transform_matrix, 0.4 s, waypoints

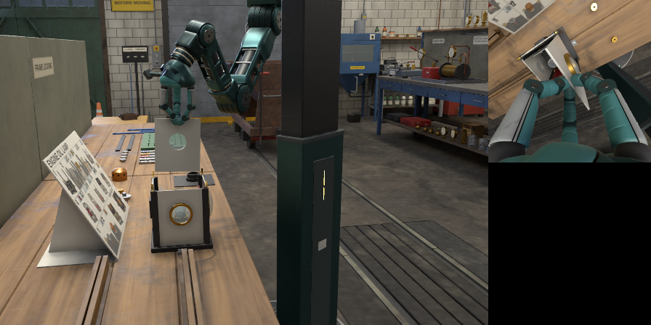R -21 481 321, 5 2 -100, -12 -99 -2, 0, tips 0 -5 150, 9 5 152, -5 3 150. Base. Camera -1067 1308 517, 67 -70 -23, -72 -69 -1
matrix: 0.991 -0.123 0.048 -0.021 -0.124 -0.992 0.019 0.481 0.045 -0.024 -0.999 0.321; gripper: 0.000; thumb: 0.000 -0.005 0.150; index: 0.009 0.005 0.152; middle: -0.005 0.003 0.150
base: 0.000 0.000 0.000

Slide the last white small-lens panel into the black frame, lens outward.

matrix: 0.991 -0.123 0.050 -0.021 -0.124 -0.992 0.021 0.481 0.047 -0.027 -0.999 0.311; gripper: 0.038; thumb: 0.000 0.021 0.131; index: -0.026 -0.015 0.119; middle: 0.027 -0.015 0.119
base: 0.000 0.000 0.001
